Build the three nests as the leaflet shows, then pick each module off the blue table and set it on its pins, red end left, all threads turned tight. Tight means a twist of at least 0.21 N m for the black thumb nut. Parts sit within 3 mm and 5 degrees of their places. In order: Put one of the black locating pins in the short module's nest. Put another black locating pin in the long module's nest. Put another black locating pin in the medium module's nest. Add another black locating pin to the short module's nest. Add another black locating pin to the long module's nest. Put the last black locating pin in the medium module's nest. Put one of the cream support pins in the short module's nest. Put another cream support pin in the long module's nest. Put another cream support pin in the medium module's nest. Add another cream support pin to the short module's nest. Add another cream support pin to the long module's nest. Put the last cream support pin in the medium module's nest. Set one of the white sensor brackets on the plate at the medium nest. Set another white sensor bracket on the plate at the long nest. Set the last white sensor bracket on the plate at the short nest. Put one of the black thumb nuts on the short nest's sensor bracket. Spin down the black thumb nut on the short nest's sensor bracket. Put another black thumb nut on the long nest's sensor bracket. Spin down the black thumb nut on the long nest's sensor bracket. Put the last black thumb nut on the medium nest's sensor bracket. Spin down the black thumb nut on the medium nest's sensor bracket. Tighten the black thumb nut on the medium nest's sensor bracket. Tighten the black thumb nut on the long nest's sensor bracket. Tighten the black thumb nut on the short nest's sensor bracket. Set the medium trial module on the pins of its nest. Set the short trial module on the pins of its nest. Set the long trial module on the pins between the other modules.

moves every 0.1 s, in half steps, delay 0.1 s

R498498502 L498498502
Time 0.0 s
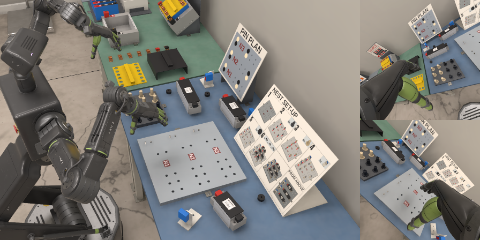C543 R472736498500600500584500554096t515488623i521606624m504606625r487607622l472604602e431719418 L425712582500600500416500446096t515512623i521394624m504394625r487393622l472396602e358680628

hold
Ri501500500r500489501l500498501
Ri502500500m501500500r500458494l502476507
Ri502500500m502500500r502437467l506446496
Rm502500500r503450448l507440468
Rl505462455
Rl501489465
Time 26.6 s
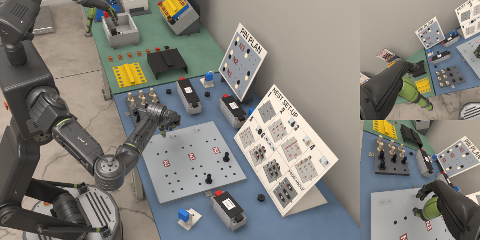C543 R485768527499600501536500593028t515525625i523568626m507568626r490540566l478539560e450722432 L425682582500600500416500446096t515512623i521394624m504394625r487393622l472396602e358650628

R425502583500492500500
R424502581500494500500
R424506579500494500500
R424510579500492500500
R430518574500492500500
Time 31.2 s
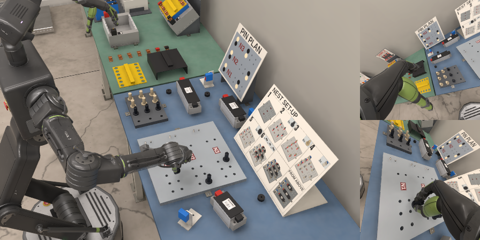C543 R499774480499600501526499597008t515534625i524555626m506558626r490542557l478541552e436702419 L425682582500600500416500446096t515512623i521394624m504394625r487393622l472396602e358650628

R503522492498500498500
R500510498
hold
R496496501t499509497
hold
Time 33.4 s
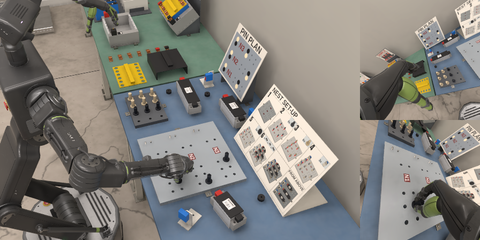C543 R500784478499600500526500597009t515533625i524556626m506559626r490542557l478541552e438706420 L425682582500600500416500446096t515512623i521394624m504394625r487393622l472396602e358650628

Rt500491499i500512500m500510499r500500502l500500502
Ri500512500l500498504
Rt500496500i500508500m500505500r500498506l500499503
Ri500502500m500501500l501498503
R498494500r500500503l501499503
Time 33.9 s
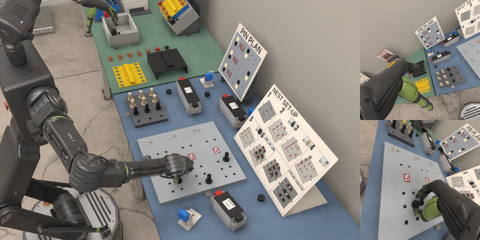C543 R500784478499600500526500597029t514524624i524568626m506569626r490541560l478540555e438706420 L425682582500600500416500446096t515512623i521394624m504394625r487393622l472396602e358650628

R496478501r500500502
R496462503r500500502l500500502
R495450511
R491446525502500500500r500500502l500500501
R485454553
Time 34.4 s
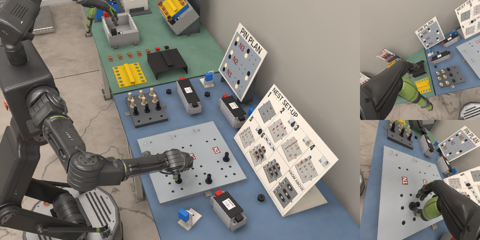C543 R500777479499600500526500597028t515525625i524568626m506568626r490540565l479539559e436703419 L425682582500600500416500446096t515512623i521394624m504394625r487393622l472396602e358650628

R479464580
R475474596
R474480603
R472486607
R472488607e542552541
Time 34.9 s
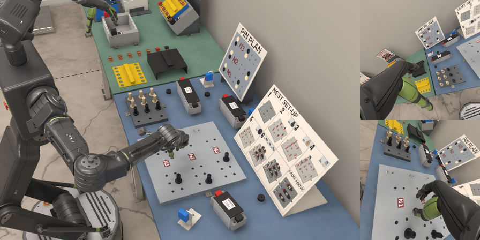C543 R495769500499600501526500597028t515525625i524568626m506568626r490540566l479539559e441709422 L425682583500600500416500446096t515512623i521394624m504394625r487393622l472396602e358650628

R472490607500498500500e545546548
R471492609e549550562
R469496609
R470498605
R470498605
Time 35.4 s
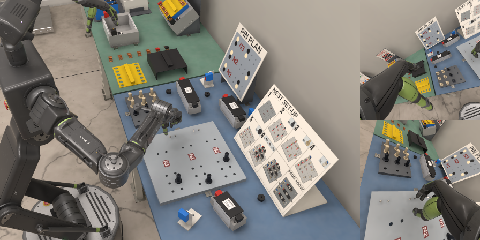C543 R488767530499600500525500597028t515525625i524568626m506568626r490540566l479539559e453724437 L425682582500600500416500446096t515512623i521394624m504394625r487393622l472396602e358650628

R470500605
R472504605
R472506607
R470508605
R472512601
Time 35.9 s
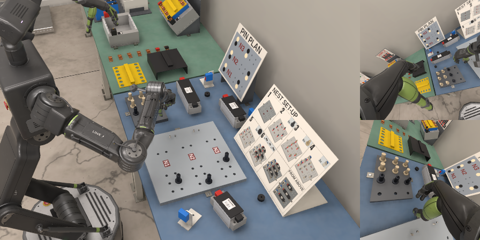C543 R481768559499600501525500597028t515525625i524568626m506568626r490540566l479539559e463734462 L425682582500600500416500446096t515512623i521394624m504394625r487393622l472396602e358650628

R473520595e508516590
R475528582
R483538555
R490548528
R495548509
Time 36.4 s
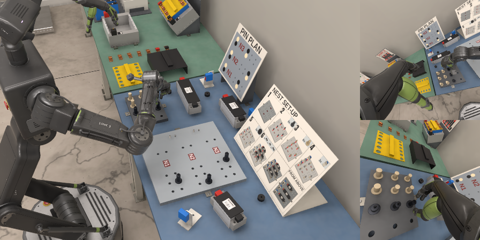C543 R475775582499600501526500597028t515525625i524568626m506568626r490540566l479539559e464740484 L425682583500600500416500446096t515512623i521394624m504394625r487393622l472396602e358650628

R498538500
R498520498
R498506498
hold
hold
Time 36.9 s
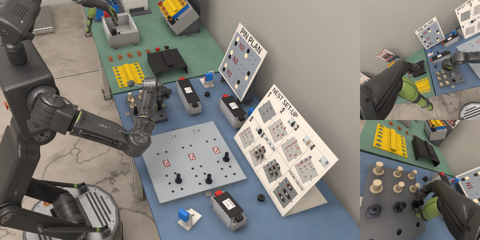C543 R474784583499600501526499597028t515525625i524568626m506568626r490540566l479539559e463744484 L425682583500600500416500446096t515512623i521394624m504394625r487393622l472396602e358650628

Rt500507500i500494500m500494500
hold
R500500500t500507500i500493500m500494500
Rt500507499i500493499m500494499
Rt500504500i500494500m500494500
Rt500500499i500494500m500495500
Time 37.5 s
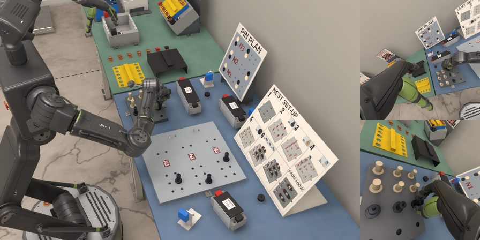C543 R474784583499600501526499597012t515533625i524560626m506561626r490540566l479539559e463744484 L425682583500600500416500446096t515512623i521394624m504394625r487393622l472396602e358650628

Rt501503499i499499500m500500499
Rt501509497i499498498m500498498r500500498l500500499
R498494498t501511497r500500497l501500497
R498478498t501509498i499497499m500497499
R500460498t501507498i499496499r500500497l501501497
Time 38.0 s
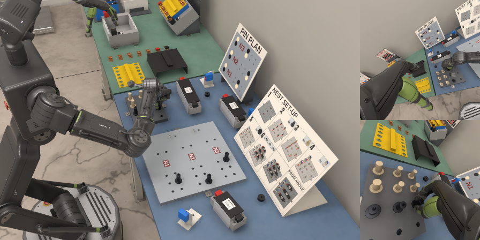C543 R474784583499600501526499597009t515535624i524558625m506559625r490540565l479539558e463744484 L425682583500600500416500446096t515512623i521394624m504394625r487393622l472396602e358650628

R512452486r500500497
R530448470i499495498l500500498
R552456450r500500497l500500498
R568464436
R576474425
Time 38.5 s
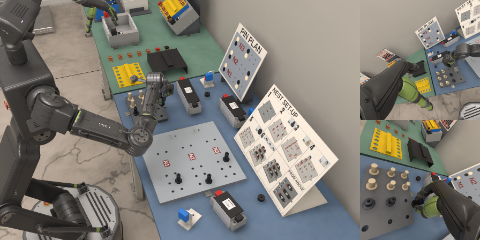C543 R481773577499600501526499597009t515535624i524558625m506559625r491540561l479540554e465738479 L425682583500600500416500446096t515512623i521394624m504394625r487393622l472396602e358650628

R578480423t500507498i499496499r499501498l500501499
R578488425
R579492427
R578496425498500500500e500480472
R578500425r500502499l500500499
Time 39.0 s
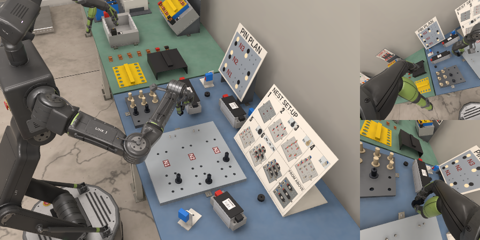C543 R503769557499600501525499597009t515535624i524558626m506559625r490541558l478541553e465733467 L425682582500600500416500446096t515512623i521394624m504394625r487393622l472396602e358650628

R578504425
R577510427
R570518434
R555526446
R534532467
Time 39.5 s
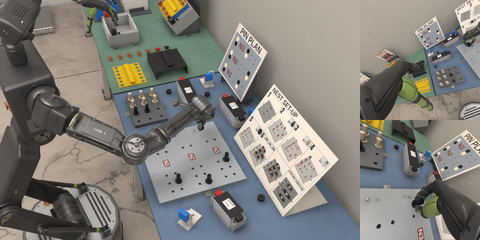C543 R525772536498600501525500597009t514535624i524558626m506559625r490543557l478541552e465730464 L425682582500600500416500446096t515512623i521394624m504394625r487393622l472396602e358650628

R514530484
R501518496
hold
hold
hold
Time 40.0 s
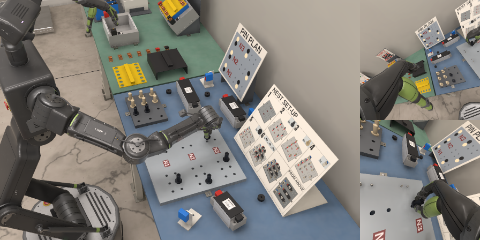C543 R530779532499600500525500597009t514535624i524558626m506559625r490543557l478541552e465732466 L425682582500600500416500446096t515512623i521394624m504394625r487393622l472396602e358650628

R497500496502500498500
R497504494
R497506496
R498506500
R496508501
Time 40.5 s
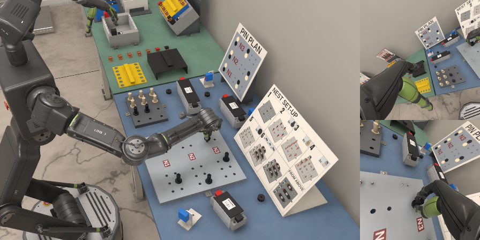C543 R530781531500600501525499597009t514535624i524558626m506559625r490543557l478541552e465733465 L425682582500600500416500446096t515512623i521394624m504394625r487393622l472396602e358650628

R496510501
R496510501
R496510501
R498506500
R498502500
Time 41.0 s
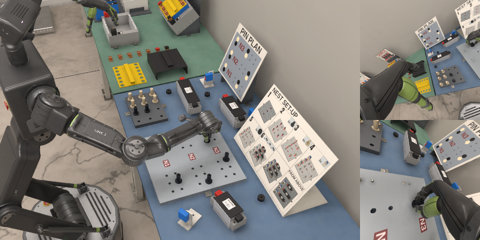C543 R530784531500600501525499597009t514535624i524558626m506559625r490543557l478541552e464734465 L425682582500600500416500446096t515512623i521394624m504394625r487393622l472396602e358650628

R496500501
R496498501
hold
hold
Rt500503499i500498499m500498499
R498494500t501500500i500499500m500499500
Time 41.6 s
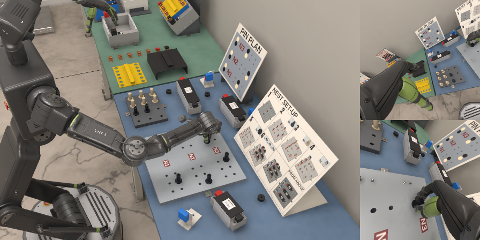C543 R530785531500600501525499597009t514535624i524558626m506559625r490543557l478541552e464735466 L425682582500600500416500446096t515512623i521394624m504394625r487393622l472396602e358650628

Rt500498500i500502500m500502500
Rt500496500i500505500m500505500
Rt500492500i500510500m500509500r500500502l500500502
Rr500498504l500500503
Rt500496500i500505500m500504500r500500504l500499503
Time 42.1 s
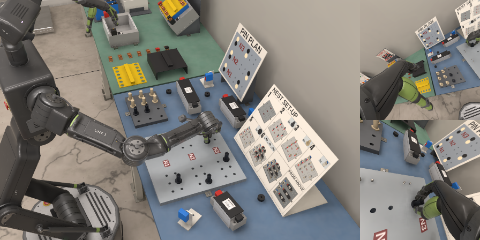C543 R530785531500600501525499597019t515530624i524563626m506564625r490543558l478541552e464734466 L425682582500600500416500446096t515512623i521394624m504394625r487393622l472396602e358650628

R496494501r500498506l501498503
R496482501l501498503
R494466501l501499503
R483454510r500500502
R470450520e502482486
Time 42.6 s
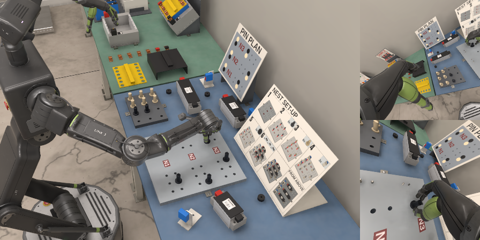C543 R530781531500600501525499597028t515525624i524568626m506568625r490540565l479538557e464733465 L425682582500600500416500446096t515512623i521394624m504394625r487393622l472396602e358650628

R448454535l500500501e499484480
R428462548
R419472556
R415478558
R413482558
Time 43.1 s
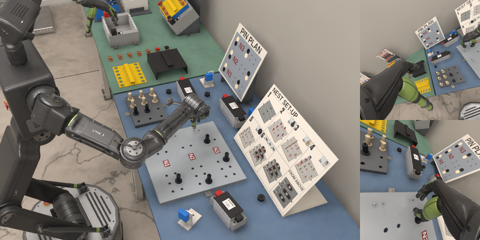C543 R515771541500600501525499597028t515525624i524568626m506568625r490540566l479538559e464731460 L425682582500600500416500446096t515512623i521394624m504394625r487393622l472396602e358650628

R415486558
R411490561
R413494558
R413496560
R411500561
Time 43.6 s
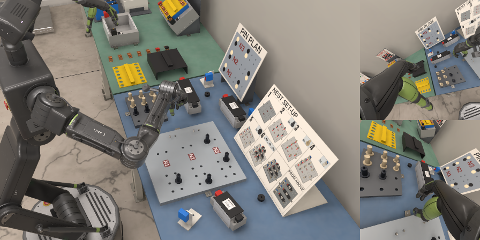C543 R492767557500600501526499597028t515525624i524568626m506568625r490540566l479538559e464733463 L425682582500600500416500446096t515512623i521394624m504394625r487393622l472396602e358650628

R413506560e504516544
R415514558e503516548
R419524554
R426534549
R446546536
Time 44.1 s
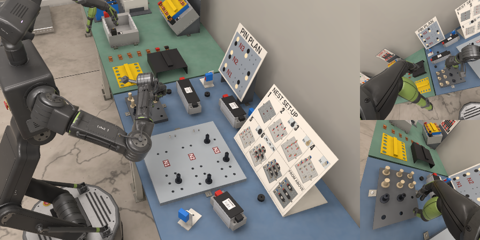C543 R469771573500600501526499597028t515525624i524568626m506568625r490540566l479538559e464738475 L425682583500600500416500446096t515512623i521394624m504394625r487393622l472396602e358650628

R469552521500500500500
R487548508
R494538501
R498520498
R500504498
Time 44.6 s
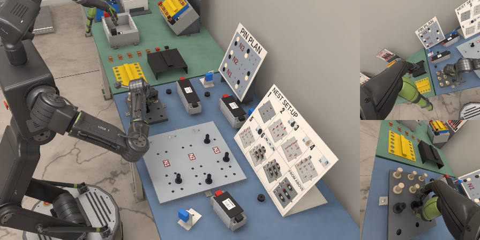C543 R461783579499600501526499597028t515525624i524568626m506568625r490540566l479538559e461745480 L425682583500600500416500446096t515512623i521394624m504394625r487393622l472396602e358650628

hold
hold
Rt500505500i500494500m500495500
hold
Rt500505500i500494500m500495500
Rt500504500i500494500m500495500
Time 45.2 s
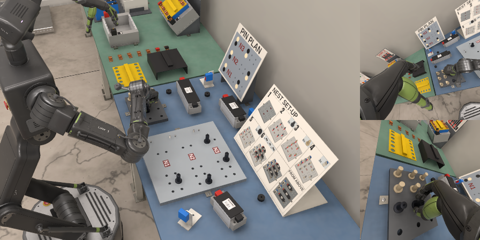C543 R461784579499600501526499597020t515529624i524564626m506564625r490540566l479538559e461746479 L425682583500600500416500446096t515512623i521394624m504394625r487393622l472396602e358650628

Rt500504500i500494500m500495500
Rt500504500i500494500m500495500
Rt501500500i500494500m500494500
Ri500494500m500500499
Rt500505499i499498499m500498499l500501500
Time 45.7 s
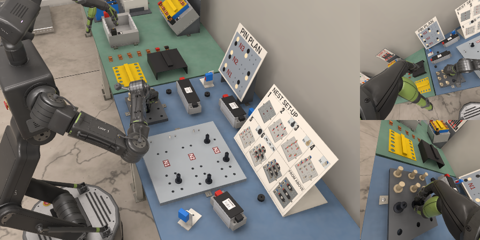C543 R461784579499600501526499597010t515532625i524556626m507559626r490540566l479538559e461746479 L425682583500600500416500446096t515512623i521394624m504394625r487393622l472396602e358650628

Rt500511497i499498498m500497498r500500497l500501498
R500496498t500508498i499500499m500497499l501500497
R500480498r500500497l501501497
R500464498i499498499r500500497
R508452487l500501498
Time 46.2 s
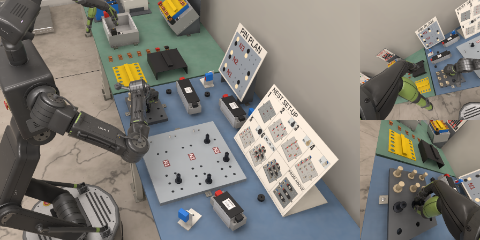C543 R462783579499600501526499597009t515533624i524555626m507559626r490540563l479539556e461745479 L425682583500600500416500446096t515512623i521394624m504394625r487393622l472396602e358650628

R520448471
R537456446t500507498m499496498r500501498
R551464428i499497499m499495498r500501498l500501499
R559472417t500508498r500501498l500501498
R561482415500502502500r500501498
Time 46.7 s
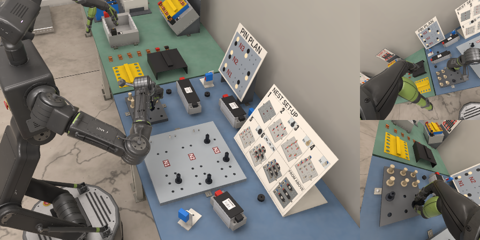C543 R470772568500600501526499597008t515534624i524555625m506559626r490541560l479541554e463738469 L425682583500600500416500446096t515512623i521394624m504394625r487393622l472396602e358650628

R563488415
R561492417
R561496417e484468440
R563500415
R561506417
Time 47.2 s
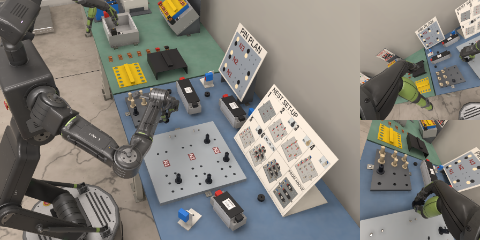C543 R487769544499600501526499596008t515534624i523555625m506559626r490542558l478541552e459730449 L425682582500600500416500446096t515512623i521394624m504394625r487393622l472396602e358650628

R559514417
R552522426
R540528442
R523532464
R510530484
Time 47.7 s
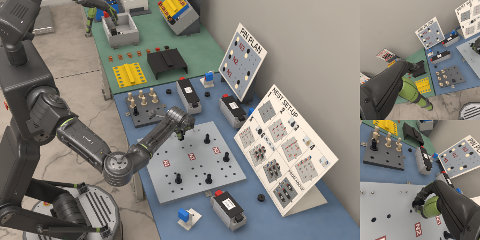C543 R503775524499600501526499597008t515534624i523555625m506559626r490542558l478541552e454726439 L425682582500600500416500446096t515512623i521394624m504394625r487393622l472396602e358650628

R502516498
R496504501
hold
hold
R496498501500500498500
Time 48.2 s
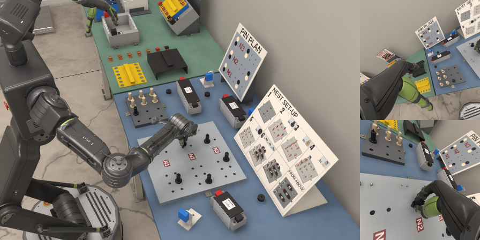C543 R504779522499600501526499597008t515534624i523555625m506559626r490542558l478541552e454728439 L425682583500600500416500446096t515512623i521394624m504394625r487393622l472396602e358650628

R496500501499500496500 L496498501
R496504501
R496506501
R496510501
R496512501
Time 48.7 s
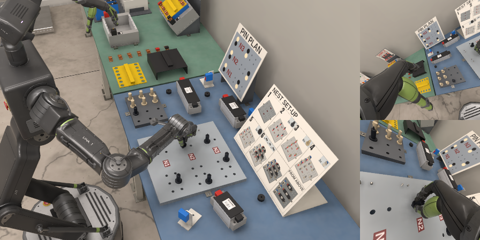C543 R504781522501600501526499596008t515534624i523555625m506559626r490542558l478541552e453728439 L425682582500600500416500446096t515512623i521394624m504394625r487393622l472396602e358650628

R496512501t499507498i500497499r499501499
R498510500
R498506500
R498502500
hold
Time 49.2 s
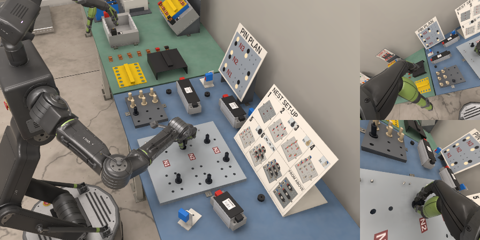C543 R504784522501600501526499597008t514534624i524555625m506559626r490543558l478541552e453729439 L425682582500600500416500446096t515512623i521394624m504394625r487393622l472396602e358650628

hold
Rt500505498i499498499m500496498
Rt500502500i500499500m500499500
Rt500499500i500501500m500501500
Rt500497500i500503500m500503500
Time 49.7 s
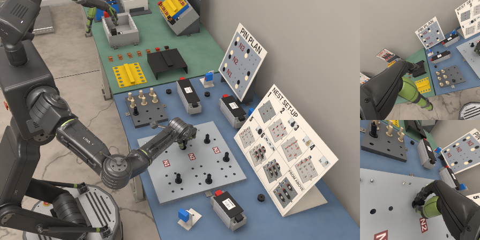C543 R504784522501600501526499596009t514533624i524555625m506559626r490543558l478541552e453729439 L425682582500600500416500446096t515512623i521394624m504394625r487393622l472396602e358650628

Rt500495500i500505500m500505500
Rt500491500i501512500m500509500r500500502l500498502
Rt500495500i500512500m500507500r500498506l500499504
Ri499507500m500503500
Rt501500500i499502500r500500503l500500503
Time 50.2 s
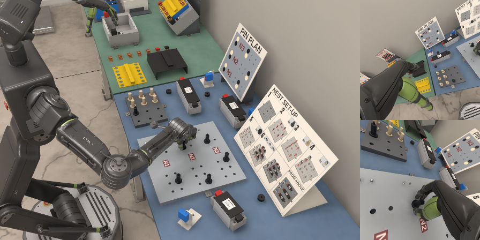C543 R504785522501600501526499596027t514525625i525566625m506568626r490542560l478540554e453729439 L425682582500600500416500446096t515512623i521394624m504394625r487393622l472396602e358650628

R496494501m500500499r500500502
R496478501r500500502l500500502
R496462503r500499503
R486452514r500499501l501500501
R469450526r500499501
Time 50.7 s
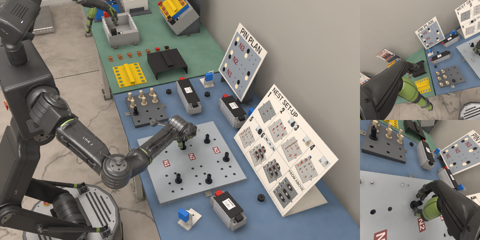C543 R504781522501600501526499596028t515525624i524568625m506568625r490541565l478540558e453728439 L425682582500600500416500446096t515512623i521394624m504394625r487393622l472396602e358650628

R450454545
R434460562500500502500l500499501
R425468571e518502528
R422476575
R420484576l501500500
